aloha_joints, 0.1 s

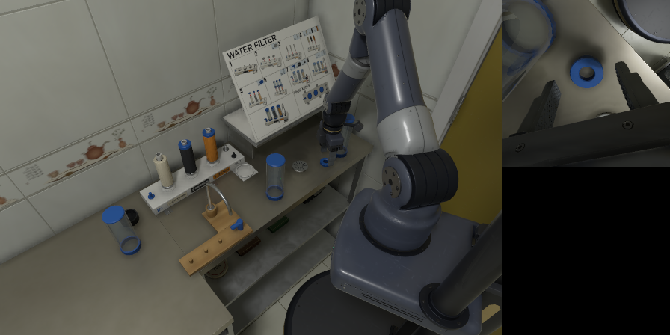R joints 52 56 98 0 26 -88, 311 -318 818, 0 0 -100, -60 80 0, 65. Torso joints 571. Base. Camera 141 544 1614, 35 -62 -71, -89 -46 -3
[0.902, 0.969, 1.715, -0.005, 0.457, -1.540, 0.59, 0.571, 0.000, 0.000, 0.000]

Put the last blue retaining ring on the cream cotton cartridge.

[0.902, 0.983, 1.713, -0.005, 0.438, -1.541, 0.59, 0.571, 0.000, 0.000, 0.000]
